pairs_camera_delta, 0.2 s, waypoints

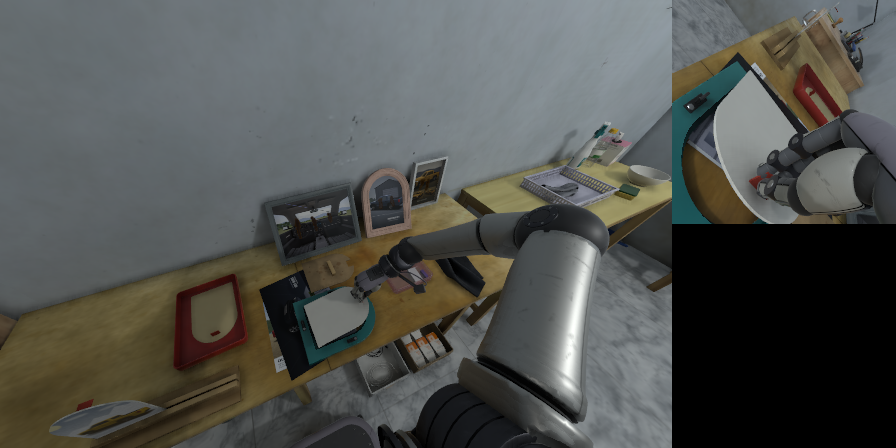R 75 211 649, -19 72 66, -93 9 -37, 0, tips 13 36 105, 21 45 106, 5 46 106, -8 36 47. Base. Head -22 44. Camera 683, 0 -72 -69

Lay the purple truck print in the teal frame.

position x=+5 y=+6 z=+1 rotation rx=+6.5 ry=+4.3 rz=+4.9 thumb thumb_x=+4 thumb_y=+17 thumb_z=-7 index index_x=-3 index_y=-10 index_z=-4 middle middle_x=-1 middle_y=-8 middle_z=-4 ring ring_x=+0 ring_y=+0 ring_z=+0 | base forward=+0 left=+0 turn_left=+0.0 | head pan=+0.2 tilt=+0.0
